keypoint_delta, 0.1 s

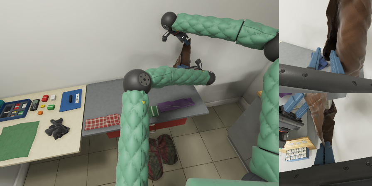R 266 497 833, 63 76 17, -25 -1 97, 2. L 238 650 789, -59 17 79, 80 27 53, 25. Base. Camera 1645, -6 75 65, 100 7 0

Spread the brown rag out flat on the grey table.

R500500500499500504502500495 L495502507499500500499500500 B500500500
